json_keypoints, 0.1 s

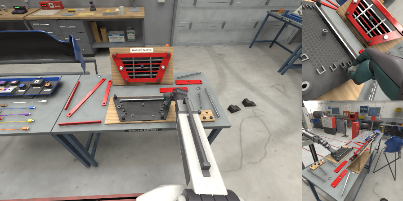R 703 12 47, 3 -1 -100, 94 33 2, 0, tips 16 38 121, 16 63 122, 7 33 71, -8 29 65, -17 31 57. Base. Head -3 47. Camera 32 167 803, 68 -4 -73, -5 -100 0
{"arm": {"points": [700.0, 13.9, 166.6, 693.7, 8.9, 46.5, 712.5, 15.6, 46.9], "thumb": [15.9, 38.2, 121.0], "index": [15.6, 63.2, 122.3], "middle": [7.0, 32.8, 71.2], "ring": [-7.6, 29.1, 64.6], "little": [-17.2, 30.7, 57.3]}, "base": [0.0, 0.0, 0.000], "head": [-0.053, 0.818]}

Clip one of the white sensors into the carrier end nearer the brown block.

{"arm": {"points": [700.0, 13.5, 156.8, 693.4, 8.4, 36.7, 712.2, 15.1, 37.0], "thumb": [22.7, 77.8, 94.5], "index": [25.6, 18.7, 98.3], "middle": [6.9, 32.8, 71.0], "ring": [-7.9, 29.3, 63.6], "little": [-16.2, 30.7, 57.3]}, "base": [-0.1, -0.3, 0.000]}
